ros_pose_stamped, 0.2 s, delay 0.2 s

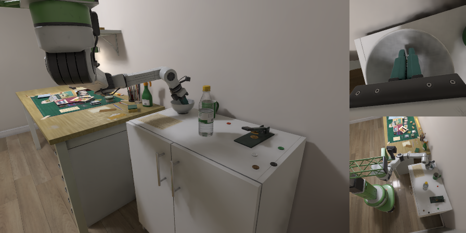R 936 198 43, 53 -1 -85, -2 -100 0, 7. Camera 208 -642 370, 57 75 -34, 79 -62 -4
pose: {position: {x: 0.9359, y: 0.1980, z: 0.0425}, orientation: {x: 0.961, y: -0.011, z: 0.275, w: 0.003}}
gripper: {position: 0.0071}

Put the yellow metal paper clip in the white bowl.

pose: {position: {x: 0.9379, y: 0.1988, z: 0.0361}, orientation: {x: 0.961, y: -0.011, z: 0.278, w: 0.001}}
gripper: {position: 0.0185}
